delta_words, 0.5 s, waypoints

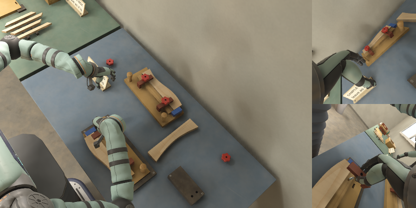R -174 1137 546, 1 100 0, -61 1 79, 17, tips 14 24 105, 18 53 106, 4 54 105. L -165 1078 750, 0 100 0, -77 0 -64, 58, tips 13 -4 104, 17 -75 105, 3 -75 105. Base. Camera 2066, 4 86 52, 100 -5 0

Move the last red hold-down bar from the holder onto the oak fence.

R down 22 tipaway 0 close 15t501520493i498486495m500494497 L near 1 tipaway 0 open 1t501500500m500500500 B500500500
